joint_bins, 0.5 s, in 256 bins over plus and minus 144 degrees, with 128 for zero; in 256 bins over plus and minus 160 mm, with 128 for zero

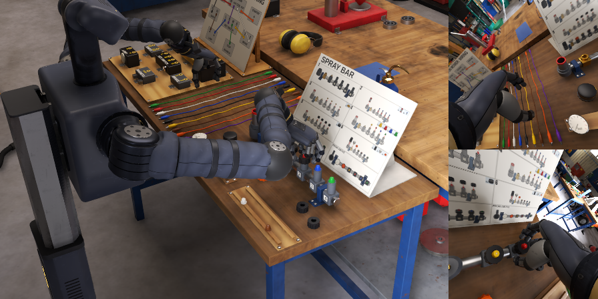R joints 74 16 -83 83 37 -99 103, 616 -78 950, 1 0 -100, 77 -64 1, 42, tips 16 18 125, 24 75 125, 6 75 125, -10 41 61, -22 41 55. L joints 94 76 -91 124 60 -73 63, 496 327 1062, 0 0 -100, -98 -18 0, 60, tips 15 -9 124, 24 -84 125, 6 -85 126, -10 -40 66, -21 -39 60. Torso joints 739. Base. Camera -232 -1348 1985, 35 76 -55, 89 -45 -5

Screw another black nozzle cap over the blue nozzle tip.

130 131 127 132 130 132 122 117 128 128 128 128 128 128 128 129 128 128 129 131 129 127 131 128 128 128 128 128 128 128 160 128 128 128 128 128 128 128 128 128 128 128 128 128 128 128 129 128 128 128
